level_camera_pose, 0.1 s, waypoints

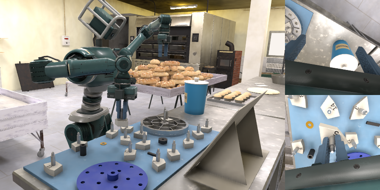R -75 286 919, -1 100 -1, 97 0 -22, 13. L 130 61 1494, 0 100 0, 36 0 93, 110. Base. Camera 436, 1 21 98, 100 -3 0
R481571480499600499597500478013 L532515623500600500536500593110 B500500500

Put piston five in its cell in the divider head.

R494571492500600499578500438000
